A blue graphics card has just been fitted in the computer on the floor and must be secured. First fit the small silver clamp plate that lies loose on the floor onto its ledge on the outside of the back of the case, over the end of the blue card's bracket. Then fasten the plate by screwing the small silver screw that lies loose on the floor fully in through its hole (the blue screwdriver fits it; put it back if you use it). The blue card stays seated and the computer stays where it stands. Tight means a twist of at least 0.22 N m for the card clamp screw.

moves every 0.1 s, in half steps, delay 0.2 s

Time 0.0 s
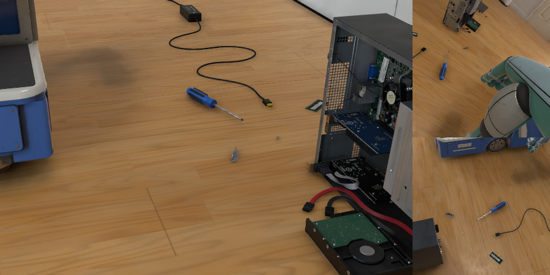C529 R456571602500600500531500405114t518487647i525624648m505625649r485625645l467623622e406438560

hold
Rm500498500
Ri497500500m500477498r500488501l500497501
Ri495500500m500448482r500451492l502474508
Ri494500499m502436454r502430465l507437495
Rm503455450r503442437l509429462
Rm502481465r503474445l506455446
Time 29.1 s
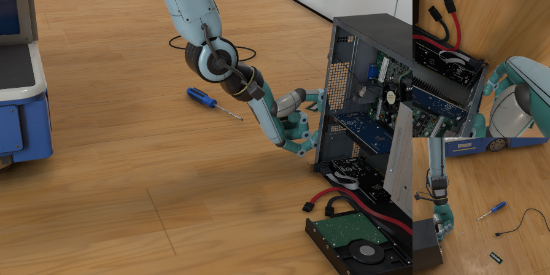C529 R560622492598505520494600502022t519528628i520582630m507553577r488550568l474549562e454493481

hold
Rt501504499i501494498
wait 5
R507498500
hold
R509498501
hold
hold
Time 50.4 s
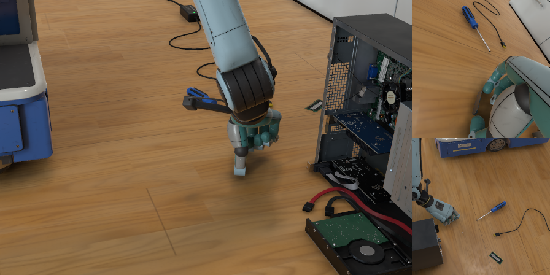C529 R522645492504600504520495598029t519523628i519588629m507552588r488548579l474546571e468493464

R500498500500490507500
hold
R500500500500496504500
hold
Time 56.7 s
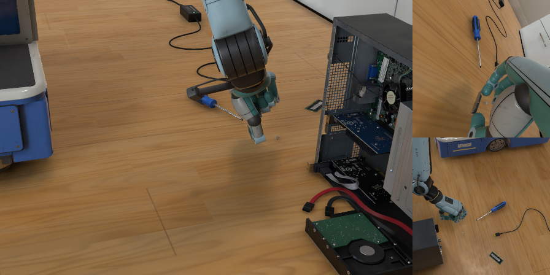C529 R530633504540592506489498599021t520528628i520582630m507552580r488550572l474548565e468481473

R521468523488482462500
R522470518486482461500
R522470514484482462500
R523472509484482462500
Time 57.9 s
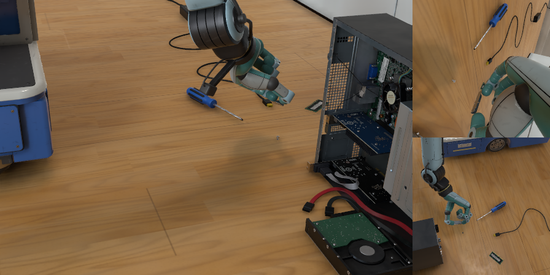C529 R543619509583555505471536589021t520528628i520582630m507552580r488550572l474548565e458475480

R514488497472486469500
R512490496471486470500e472510511
R509492496470486469500e481508512
R508494495468486471500e488506512
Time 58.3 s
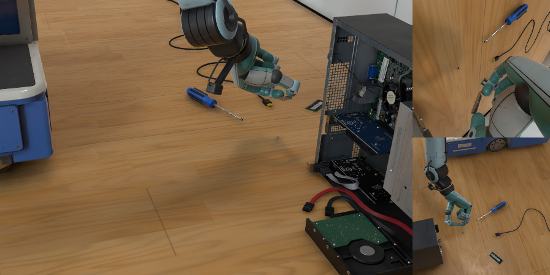C529 R546616509591540505472553580021t520528628i520582630m507552580r488550572l474548565e453477481

R506498494468486471500e493506512
R506500490467486473500e496508510
R506504487466486475500e498510508
R507504485465486476500e491516506
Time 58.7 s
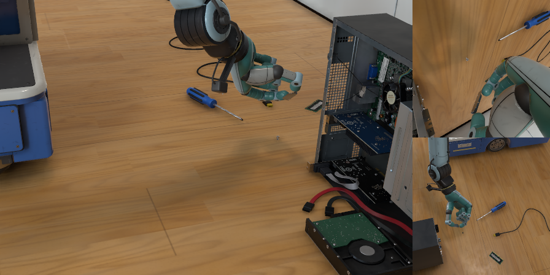C529 R547614508596527507476569568021t520528628i520582630m507552580r488550572l474548565e451478483

R509508482464486478500e492518505
R508510479463486480500e493520503
R507514476463486480500e493524500
R507514476462486481500e496524500
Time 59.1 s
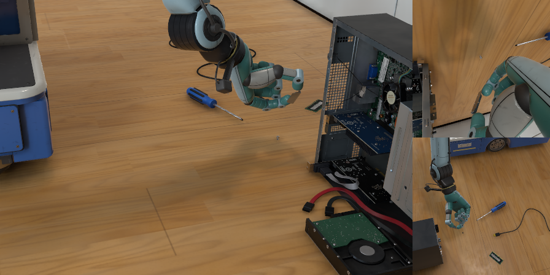C529 R548615506598516511481583552021t520528628i520582630m507552580r488550572l474548565e451481484

R504518474461486483500t499503499i501495499r500500499l501501499e497524501
R503520476461486483500i501495498m500501499r500500498e496526500
R503522476460486485500m500501498r500501498l500501498e498526499
R501526475459486486500m500501497r500501498e500528500
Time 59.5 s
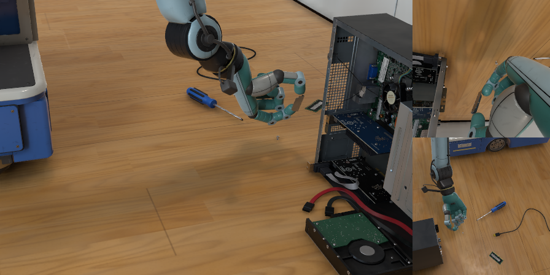C529 R550617503598508517486593533021t519528628i520582630m507552580r488549571l474548565e450484483

R507524474461486488500e499530497
R517524473464488490500r500500499l501500499e504530498
R534518472470494491500e514530497
R549514474478500494500
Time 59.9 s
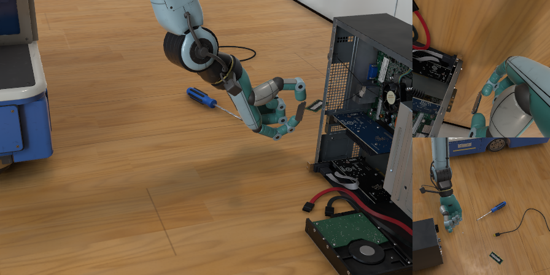C529 R550620499597505523492599511022t519528628i520582630m507553577r488550569l474549563e450489483

R543508480486502496500
hold
hold
Rt501503498
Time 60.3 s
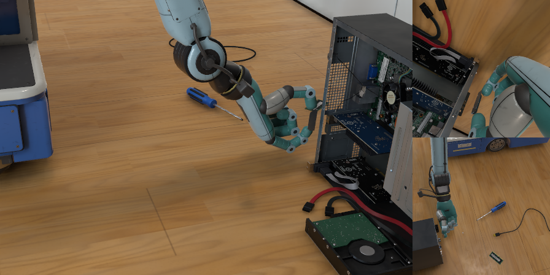C529 R557623495597504524496600500022t519528628i520582630m507553577r488550569l475549562e452493482

Rt501502499i501496499m500499501r500500501l500500501
Rm500499502l500499502
Rt500502499m500499503r500499502
hold
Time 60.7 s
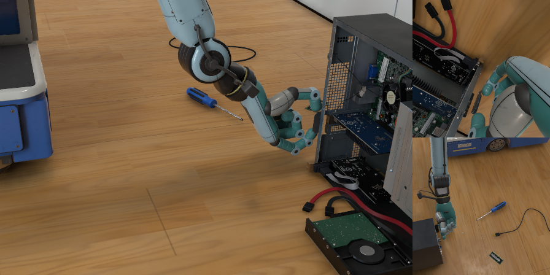C529 R557623495597504524496600499022t520528628i520582630m507553578r488550569l474549563e452493482

hold
R502498497
R506498494
R508498491
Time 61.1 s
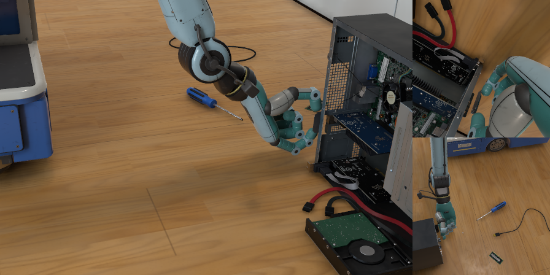C529 R557623495597504524496600499021t520528628i520582630m507552580r488549571l474548564e452493482

R508498491
R508498491
R508498491502500501500
hold
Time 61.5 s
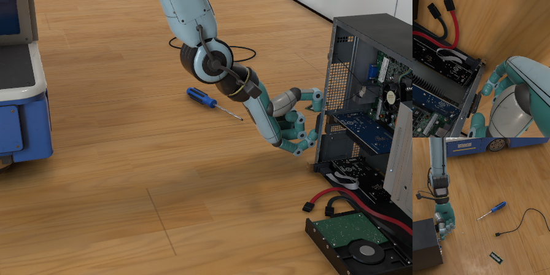C529 R559623493597504524496600499021t520528628i520582630m507552580r488549571l474548564e452493482

hold
hold
hold
R501498498
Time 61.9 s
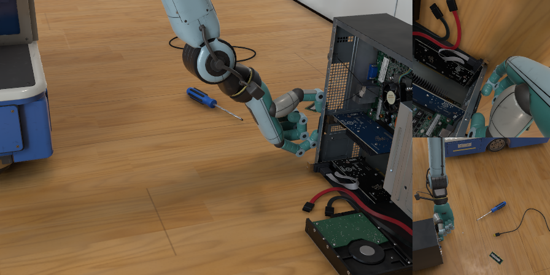C529 R559622493597505524495600500021t520528628i520582630m507552580r488549571l474548564e453493481

R503498499
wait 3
R501500498
R503500499
hold
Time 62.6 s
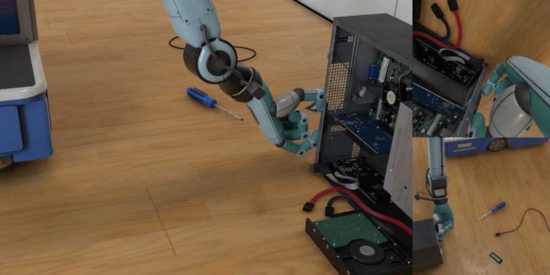C529 R560622493597505524495600500021t520528628i520582630m507552580r488549571l474548564e453493481

hold
hold
R498500499
hold
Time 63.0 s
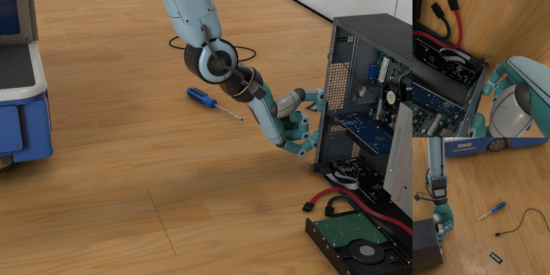C529 R560622493597505524495600500021t520528628i520582630m507552580r488549571l474548564e453494481

hold
hold
hold
R501500498
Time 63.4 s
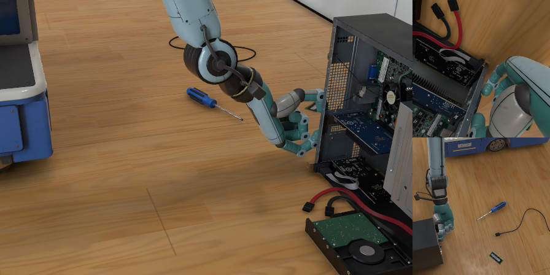C529 R560622492597505524495600500021t519528628i520582630m507552580r488549571l474548564e453493481

hold
hold
hold
hold
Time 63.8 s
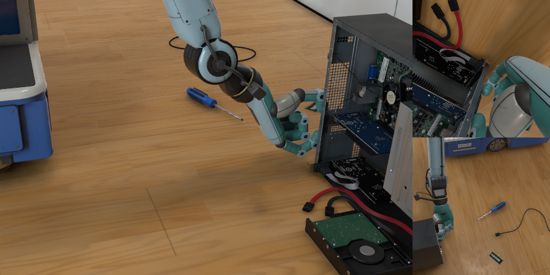C529 R560622492597505524495600500021t519528628i520582630m507552580r488549571l474548564e453494481

hold
Ri500496498r500500501l501500501
Rt501503499l501500500
Ri500495498m500500499r500501499
Ri501495498m500501498l500501498
Rr499501498
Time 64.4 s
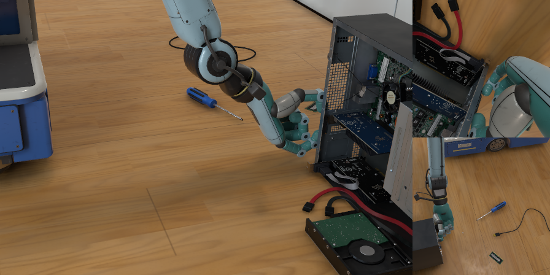C529 R560622492597505524495600500021t519528628i520582630m507552580r488549572l475548565e453494481

Rm500501498r499501498
hold
R501500498
hold
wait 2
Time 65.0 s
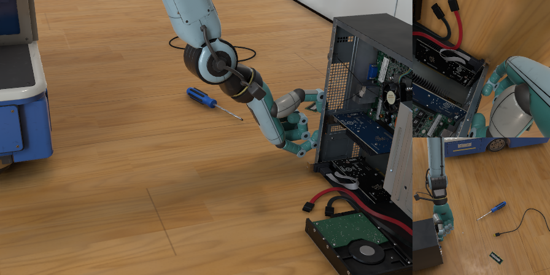C529 R560622492597505524495600500022t519528628i520582630m507553577r488551569l474549563e453494481

R501498498
hold
hold
hold
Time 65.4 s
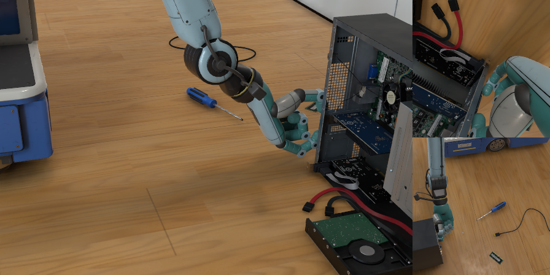C529 R560622492597505524495600500022t519528628i520582630m507553577r488551569l474549563e453494481

R503498499
hold
hold
hold
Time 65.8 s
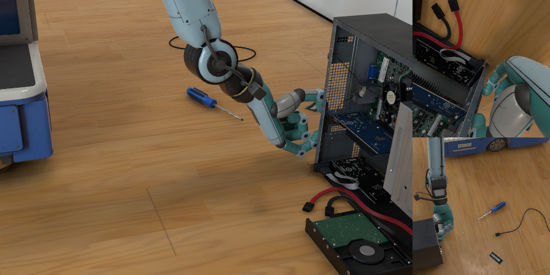C529 R560622492597505524495600500022t519528628i520582630m507553577r488551569l474549563e453494481

R503498499
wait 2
R501498498
R498498499
Rt502504498m500500499r500500499l500500499
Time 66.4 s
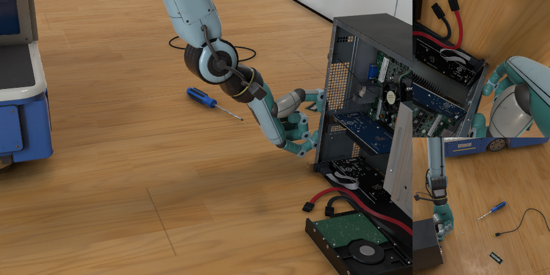C529 R560622492597505524495600500022t519528628i520582630m507553577r488551569l474549563e453494481

hold
hold
R500500500
R499500502
